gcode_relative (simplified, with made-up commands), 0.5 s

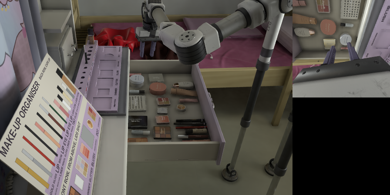R 632 -283 185, 10 -1 -100, 99 14 9, 37. Base. Camera 884 899 804, -17 -80 -58, -98 20 2

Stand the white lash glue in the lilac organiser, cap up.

G91 G1 X-10.3 Y25.6 Z-37.4 A-14.1 B-2.3 C29.9 S37.5
